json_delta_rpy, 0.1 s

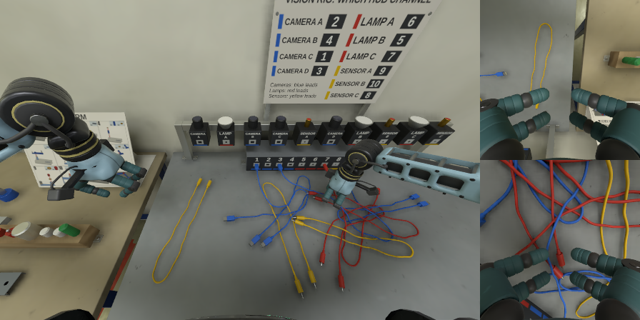R 438 -334 48, 0 0 -100, -81 59 0, 26, tips 19 -21 109, 19 21 109, -19 21 109, -19 -21 109. L 346 287 236, -1 0 -100, 0 100 0, 25, tips 19 21 109, 19 -21 109, -19 -21 109, -19 21 109. Base. Head 0 47. Camera 133 0 573, 68 0 -73, 0 -100 0

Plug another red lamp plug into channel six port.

{"right": {"position": {"x": -1.2, "y": 0.3, "z": -3.2}, "rotation": {"roll": 0.0, "pitch": 0.0, "yaw": 1.0}}, "left": {"position": {"x": -0.3, "y": -0.2, "z": 0.1}}}
